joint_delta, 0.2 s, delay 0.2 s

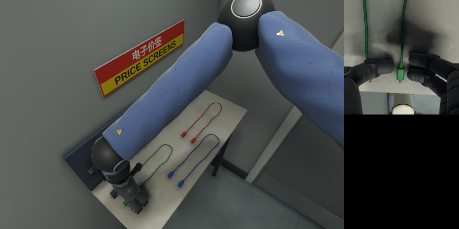R joints 108 14 -126 104 -55 9 -8, 722 -2 826, 1 0 -100, -100 -8 -1, 21, tips 0 -23 158, 15 21 160, -15 21 160. Torso joints 660. Camera 428 76 1597, 46 -48 -75, -73 -69 0

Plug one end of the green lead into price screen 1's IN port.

R495499499498503495499501t500500501i500500500m500500500
